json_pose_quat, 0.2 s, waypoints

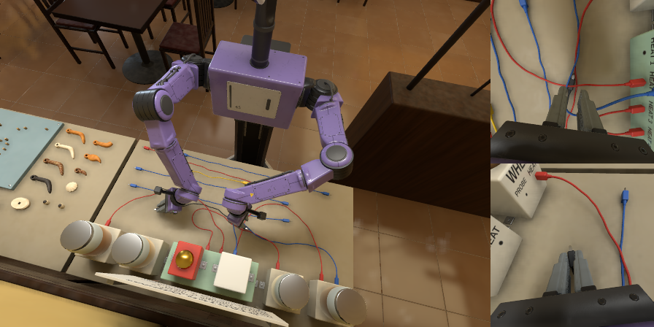R 528 -292 37, 24 -65 -72, -94 -35 0, 12. L 518 61 87, 6 18 -98, 95 -32 0, 21. Base. Camera 745 72 993, -47 -6 -88, -21 98 5
{"right": {"position": [0.528, -0.292, 0.037], "rotation": [0.214, 0.760, -0.529, 0.310], "gripper": 0.012}, "left": {"position": [0.518, 0.061, 0.087], "rotation": [0.053, -0.808, -0.582, -0.078], "gripper": 0.021}, "base": [0.000, 0.000, 0.000]}

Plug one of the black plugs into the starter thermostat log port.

{"right": {"position": [0.466, -0.307, 0.066], "rotation": [0.164, 0.785, -0.550, 0.235], "gripper": 0.000}, "left": {"position": [0.500, 0.027, 0.083], "rotation": [0.100, -0.809, -0.561, -0.144]}}
